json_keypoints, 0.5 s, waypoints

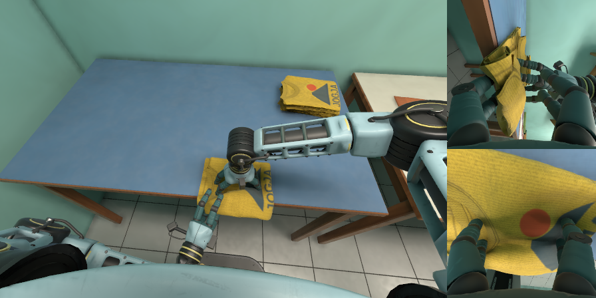R 369 -14 20, 1 -2 -100, 22 -98 2, 112, tips 19 -66 131, 19 67 131, -19 66 131, -19 -66 131. L 305 53 30, 96 -27 -9, 9 -2 100, 55, tips 19 36 131, 19 -36 131, -19 -36 131, -19 35 131. Base. Head 6 56. Camera 123 8 589, 55 5 -83, 10 -100 0
{"right": {"points": [367.7, -12.0, 139.8, 354.8, 50.5, 18.7, 383.7, -78.0, 21.0], "thumb": [18.8, -66.0, 131.2], "index": [18.6, 66.5, 131.5], "middle": [-18.6, 66.5, 131.4], "ring": [-18.6, -66.2, 131.0]}, "left": {"points": [190.4, 85.7, 40.9, 308.8, 52.4, 67.4, 302.0, 54.0, -7.7], "thumb": [19.0, 35.7, 131.5], "index": [18.6, -35.9, 131.1], "middle": [-18.6, -35.6, 131.2], "ring": [-18.6, 35.2, 131.2]}, "base": [0.0, 0.0, 0.000], "head": [0.097, 0.978]}

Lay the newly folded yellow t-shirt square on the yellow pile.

{"right": {"points": [368.0, -12.4, 138.6, 354.8, 50.6, 17.8, 383.5, -78.0, 19.4], "thumb": [18.3, -65.7, 130.8], "index": [18.6, 63.4, 132.8], "middle": [-18.6, 66.3, 131.7], "ring": [-18.6, -65.5, 131.1]}, "left": {"points": [189.8, 85.5, 34.8, 307.3, 52.2, 52.9, 302.3, 53.6, -5.0], "thumb": [19.0, 25.2, 131.5], "index": [18.6, -28.1, 131.1], "middle": [-18.6, -26.8, 131.2], "ring": [-18.6, 26.3, 131.3]}, "base": [-0.1, -0.1, 0.000], "head": [0.082, 0.970]}
